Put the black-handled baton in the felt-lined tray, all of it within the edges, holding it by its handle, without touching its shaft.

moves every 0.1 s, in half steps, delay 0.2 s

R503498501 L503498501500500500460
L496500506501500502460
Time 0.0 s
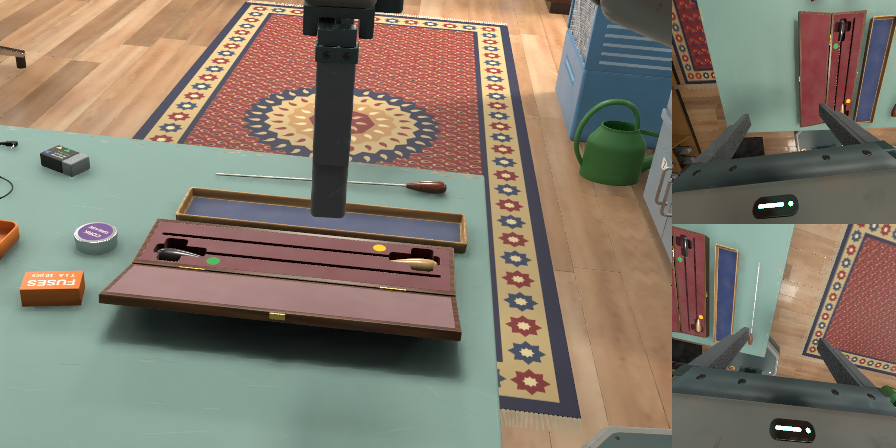C530 R506566535500600500502500600128e566509595 L502574397500600500502500600128e565525343

L488504517500500504460
L473512534500500509460
L457520553500502513460
L441530573500502522466
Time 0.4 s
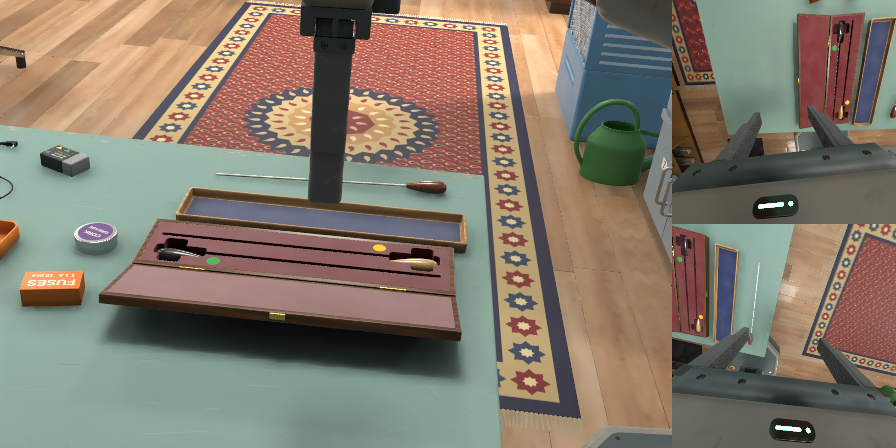C530 R507565535500600500502500600128e566509595 L500575399498600500502500600056e564525344

L427540586500504531500
L420548595499504538500
L417552596502506544500
L417554596501506547500
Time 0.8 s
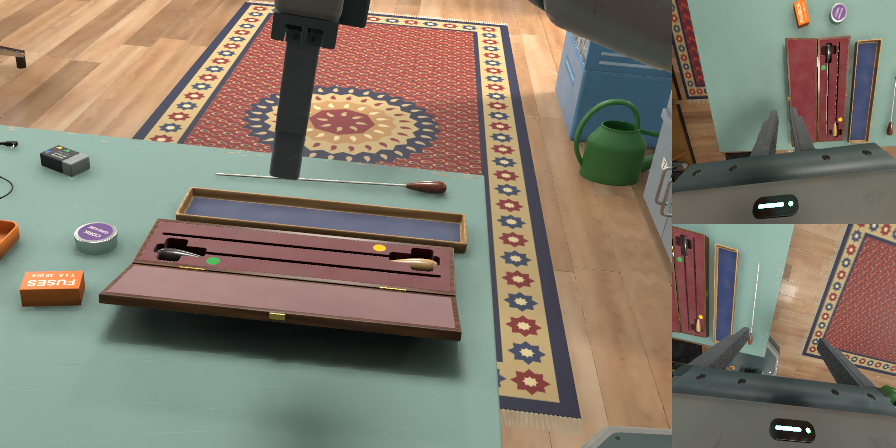C530 R506566535500600500502500600128e566509594 L489581411484599500503500600022e559528351

L417556594502506548500
L419560593502506548500
L421564592505506549500
L425570590504506547500
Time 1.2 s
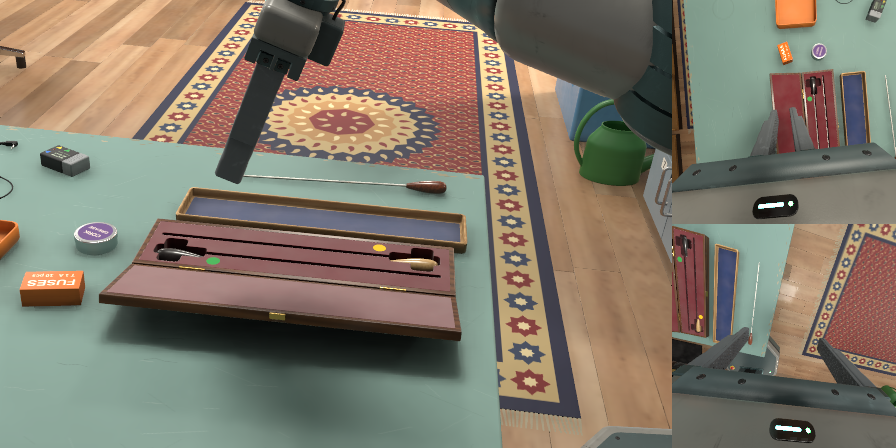C530 R507566535500600500502500600128e566509594 L475590427461592502506501600022e554535358

L427574586505506545500
L434578578505504540500
L445580568504504534500
L459578552502504526500
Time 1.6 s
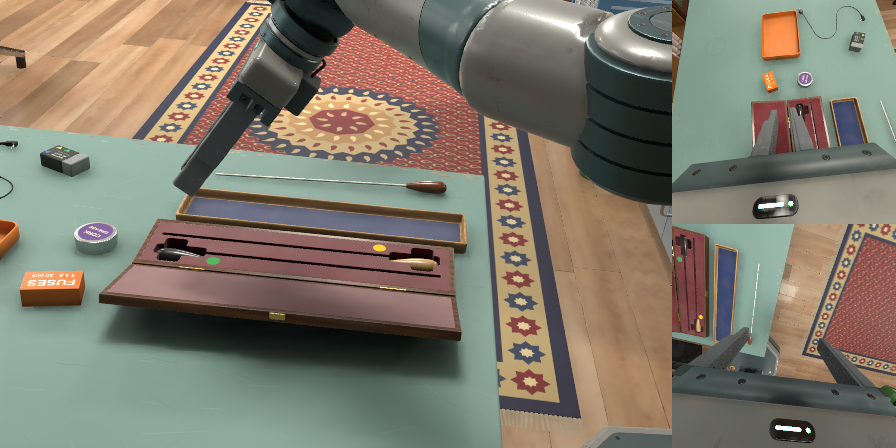C530 R507566535500600500502500600128e566509595 L463602441440580505509500600022e551546367

L473572536
L485560519
L495544507
L500528500
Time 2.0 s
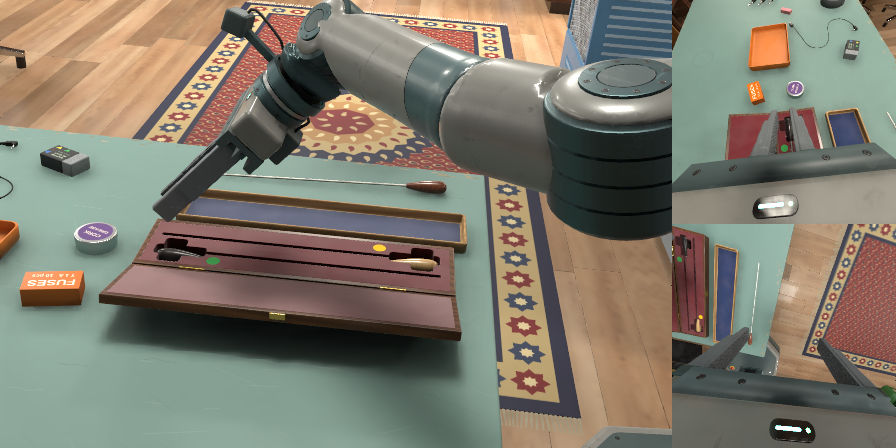C530 R506566535500600500502500600128e566509595 L457615448432573507510500599022e551555373

L502512499501500502500
hold
hold
hold
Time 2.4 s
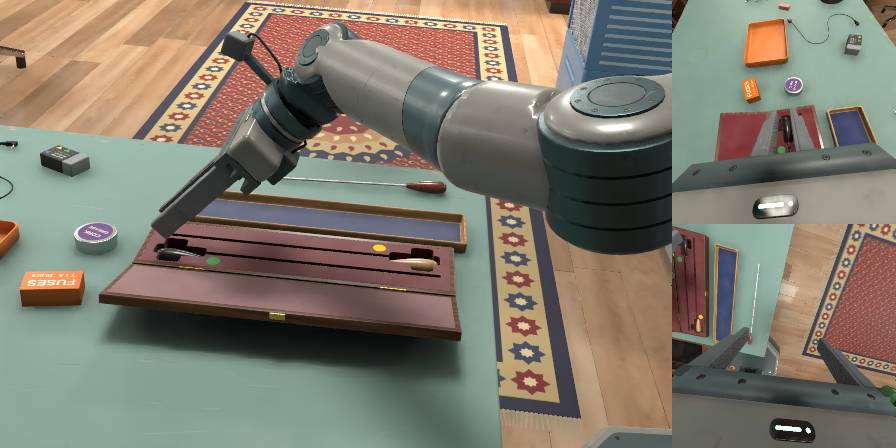C530 R507566535500600500502500600128e566509595 L457618448432573507510500599022e551558374

hold
hold
L504498498
L504496498
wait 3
L502500499
L502508499
L503518501
L503526501
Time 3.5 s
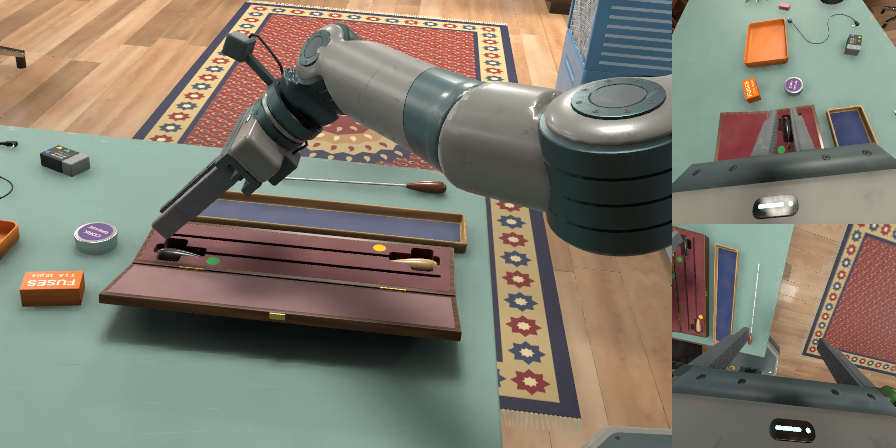C530 R507566535500600500502500600128e566509595 L457618448431572507510500599022e551558373

L503530501
L500530500
L503530501
L503528501
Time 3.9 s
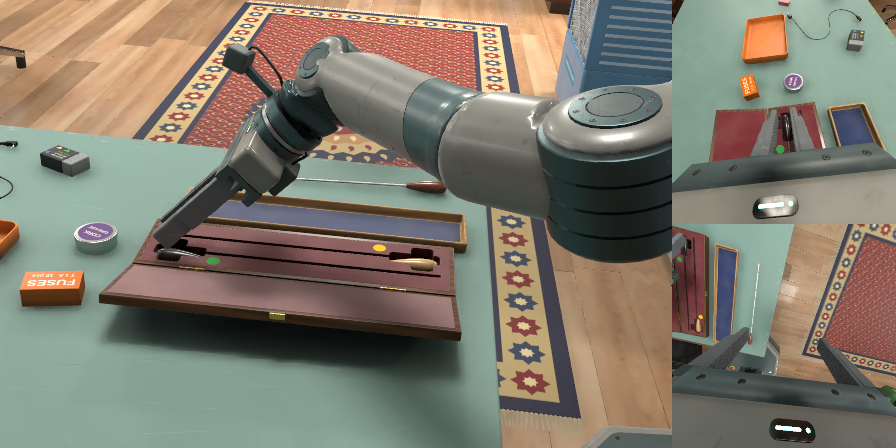C530 R507566535500600500502500600128e566509595 L457622448432573507510500599022e552560374

L502522499
L502514499
hold
hold
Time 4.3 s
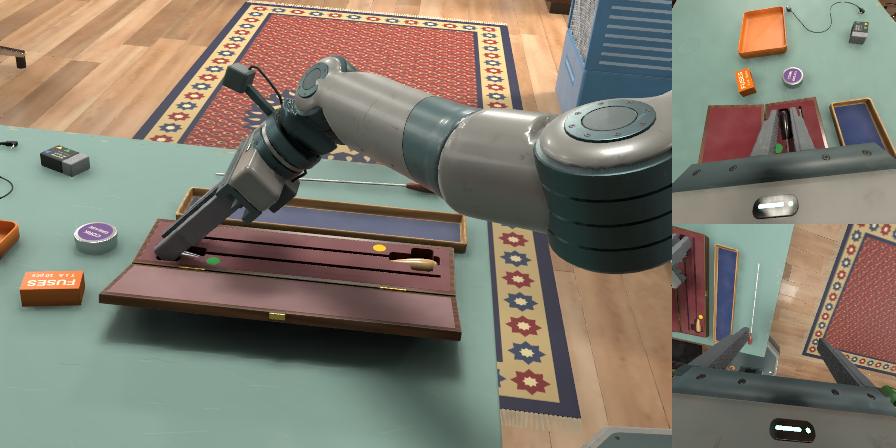C530 R507566535500600500502500600128e566509595 L457627449432573507510500599022e552563375

L502500499
hold
hold
L502500499500500500478
hold
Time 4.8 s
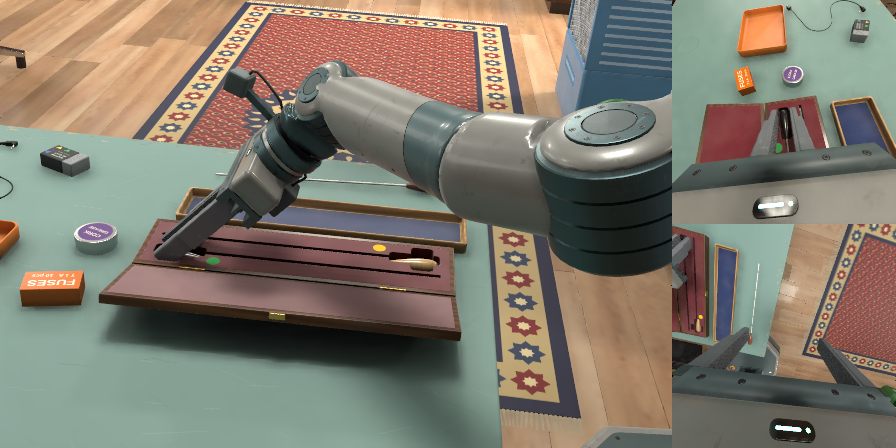C530 R507566535500600500502500600128e566509594 L458627449431572507510500599022e552563375

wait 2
L502498499
L502496499
L502490499
L502482499
L502468499
L502454499
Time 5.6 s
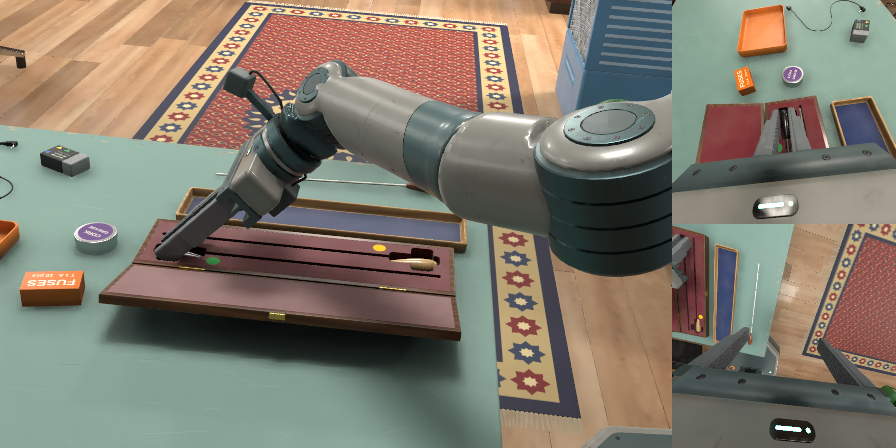C530 R506566535500600500502500600128e566509594 L457627449431573507510500599016e552562375

L504444512
L510442533
L517448563
L522460592501500502500
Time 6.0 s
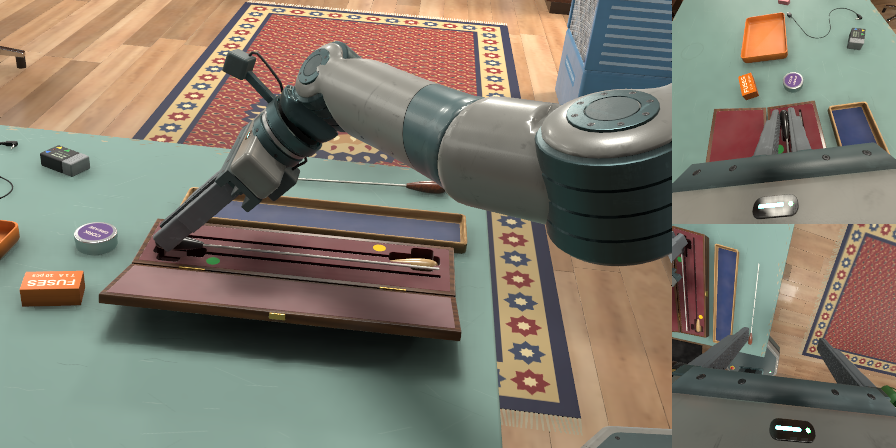C530 R507566535500600500502500600128e566509595 L458620449431572507510500599016e551558375

L527478610
L528494621500500504500
L528510612
L524526596
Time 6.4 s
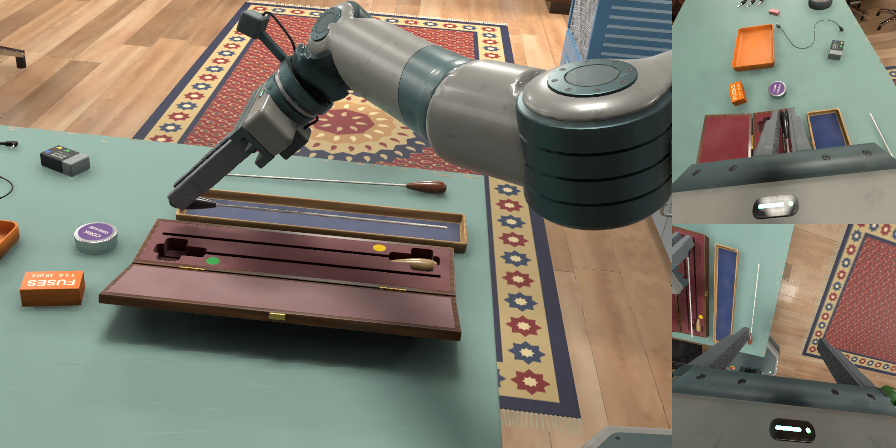C530 R507566535500600500502500600128e566509595 L461615466431572507510500599016e547557386

L518532567
L512532541501502502500
L507526519
hold
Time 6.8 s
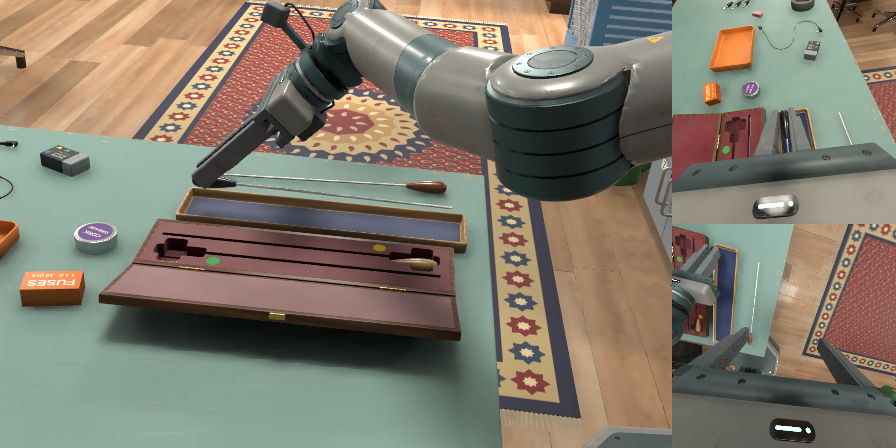C530 R506566535500600500502500600128e566509594 L465619479430571507510501599016e546561397

hold
hold
hold
L504508498
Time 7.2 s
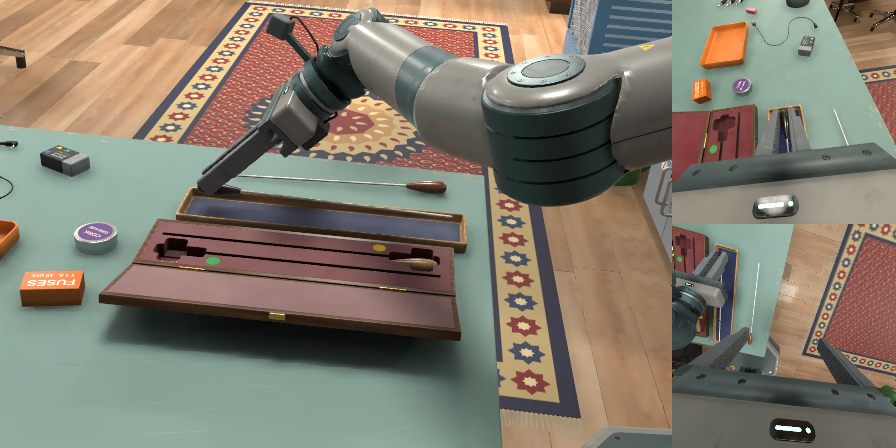C530 R507566535500600500502500600128e566509595 L465621480430571508511500599016e546562398

L504518498
L504526498
L502526499
L502522499
L502516499
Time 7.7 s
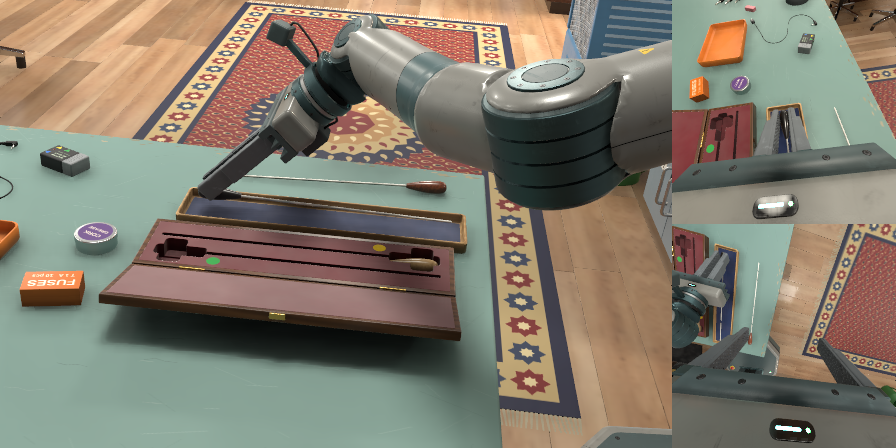C530 R507566535500600500502500600128e566509595 L465624480430571508511500599016e547564398

L504510498
hold
hold
hold
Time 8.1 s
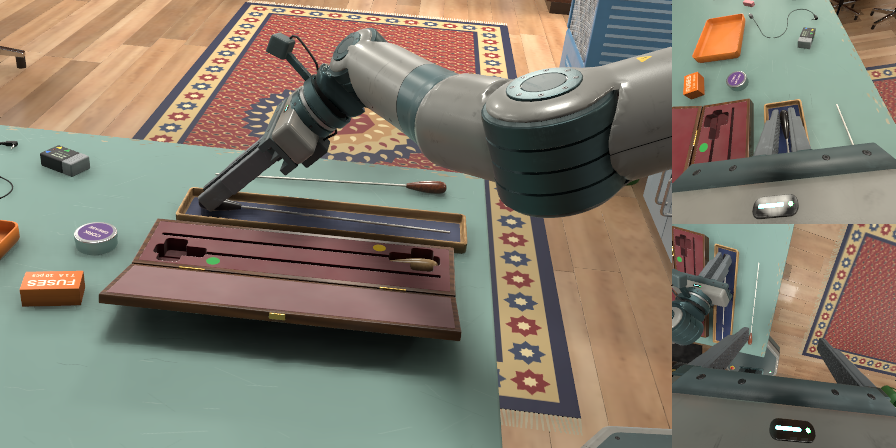C530 R507566535500600500502500600128e566509595 L465628480430571508511500599016e547565398

L501500497500500500520
hold
hold
hold
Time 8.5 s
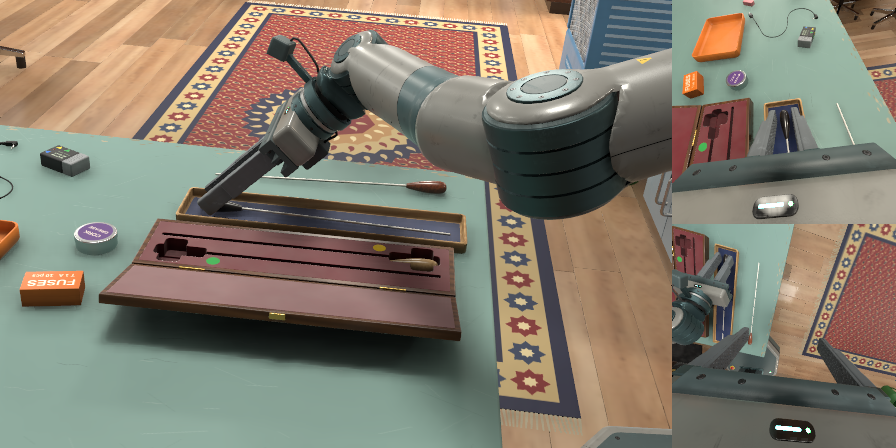C530 R507566535500600500502500600128e566509595 L465628480430571508511500599036e547566398

L502494499
L502486499
L502474499
L502454499e496488500
L503434496e493476495
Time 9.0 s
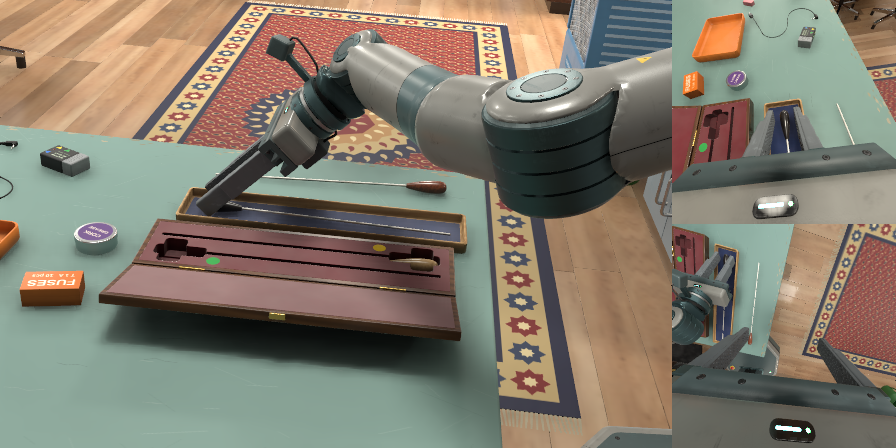C530 R507566535500600500502500600128e566509595 L465626480430571508511500599036e547565398

L503412496
L503396496
L502390499
L502394499
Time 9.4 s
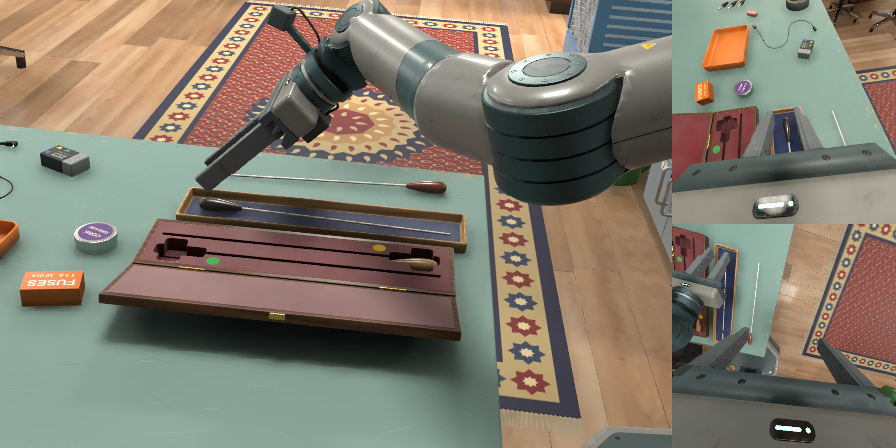C530 R507566535500600500502500600128e566509595 L465612480430571508511500599036e545559397

L502414499
L502436499
L504464498
hold
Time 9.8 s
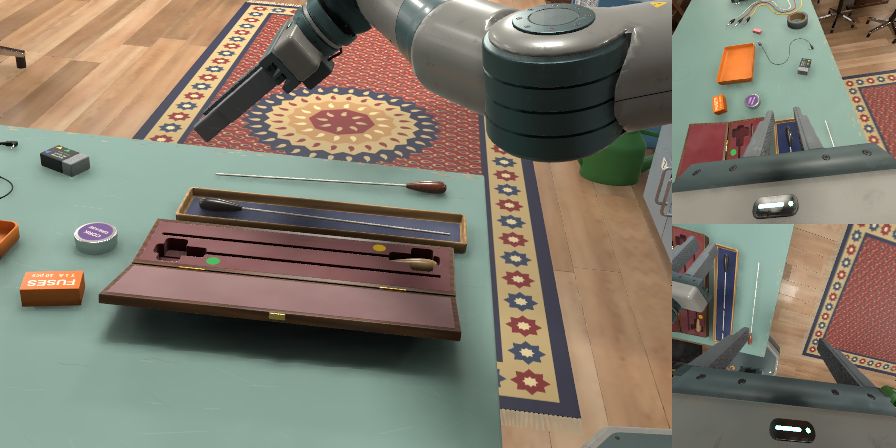C530 R507566535500600500502500600128e566509595 L465600480430571508511500599036e544551396

hold
L501496497
hold
hold
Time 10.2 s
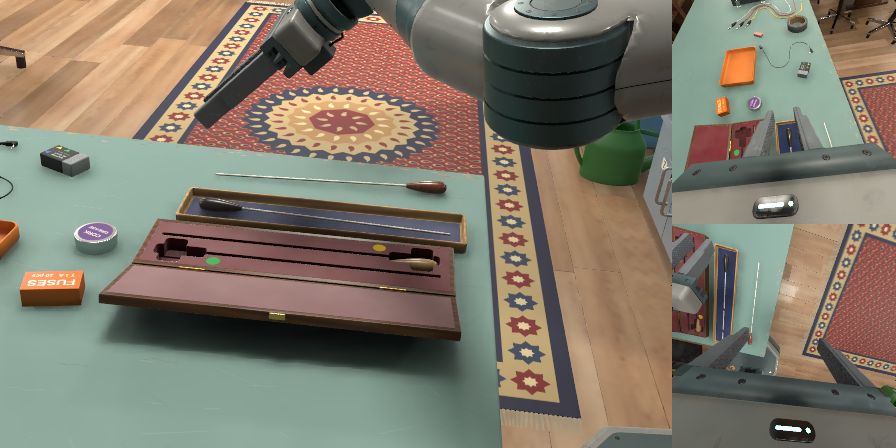C530 R507566535500600500502500600128e566509595 L465598480430571508511500599036e543549396

hold
hold
hold
hold
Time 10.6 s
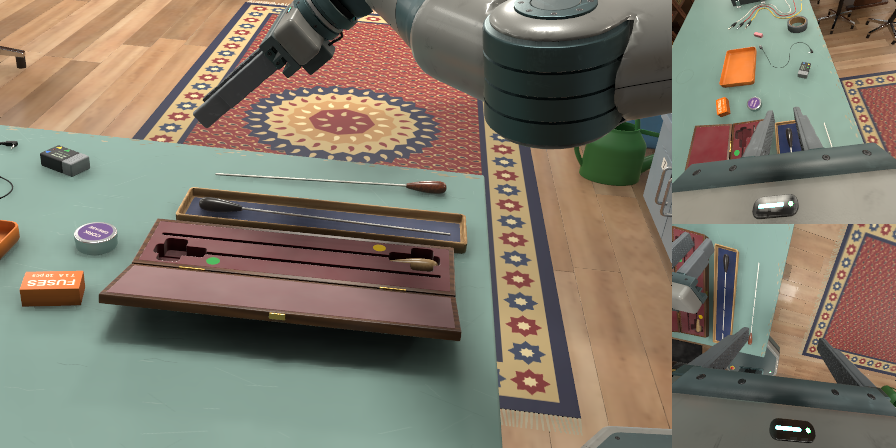C530 R507566535500600500502500600128e566509595 L465598480430571508511500599036e543549396

hold
hold
hold
hold
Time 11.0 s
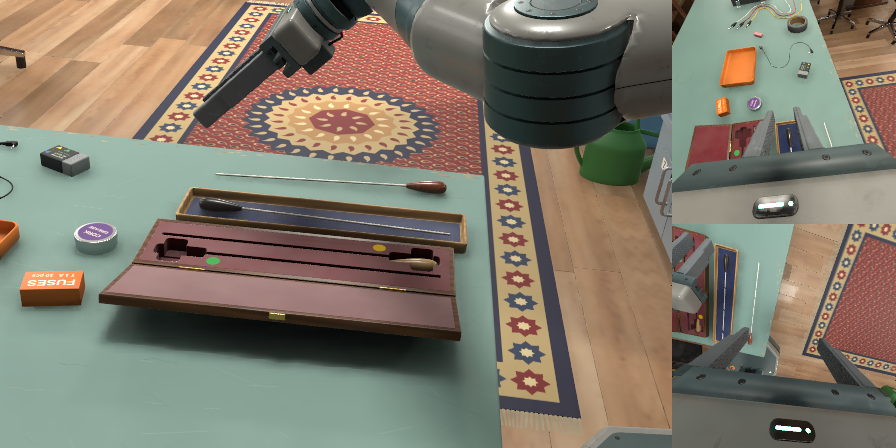C530 R507566535500600500502500600128e566509595 L465598480430571508511500599036e543549396

done
